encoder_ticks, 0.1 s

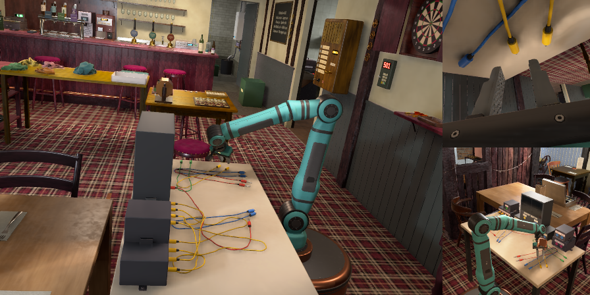R joints 17 -10 126 -34 87 128, 394 -235 66, -46 -45 -77, 69 -72 0, 31. Camera 1056 1527 767, -32 -89 -32, -95 30 12
2243,1933,3477,1657,3038,3503,31

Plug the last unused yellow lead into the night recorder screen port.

2234,1960,3511,1589,3055,3549,31
